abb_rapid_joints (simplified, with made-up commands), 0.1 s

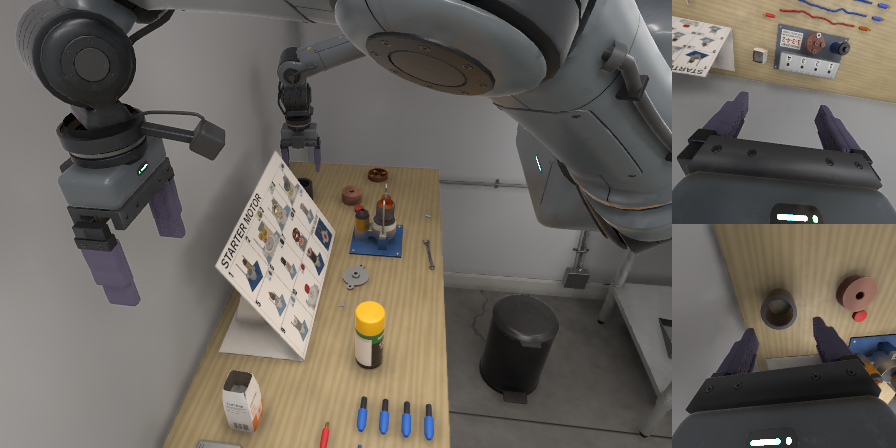R joints 81 44 -107 49 -67 10 2, 565 -484 118, 0 1 -100, -99 -10 0, 77. L joints 141 36 -135 90 -80 39 131, 518 322 479, 0 0 -100, 0 100 0, 94. Torso joints 762. Base. Camera 256 654 797, 15 -78 -60, -99 -17 -3
T_ROB_R: MoveAbsJ [80.6,44.3,-107.2,49.5,-67.4,10.4,2.3], v10, fine, tool0;
T_ROB_R: g_MoveTo 77.2;
T_ROB_L: MoveAbsJ [140.7,35.9,-135.3,90.0,-80.2,38.6,131.2], v10, fine, tool0;
T_ROB_L: g_MoveTo 94.0;
Set_torso [762.4];
Set_base [0.0,0.0,0.0];

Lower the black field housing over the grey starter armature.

T_ROB_R: MoveAbsJ [77.3,39.7,-107.7,40.3,-65.3,12.8,2.7], v400, fine, tool0;
Set_base [-0.1,0.0,0.0];
